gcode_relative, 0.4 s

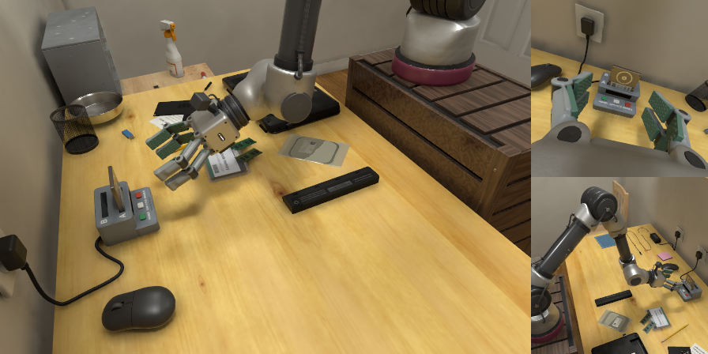R 924 -11 120, 91 0 -41, 0 -100 0, 90. Camera 928 559 515, -26 -73 -64, -93 38 -5

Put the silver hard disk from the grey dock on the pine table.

G91 G1 X17.4 Y-4.4 Z-5.4
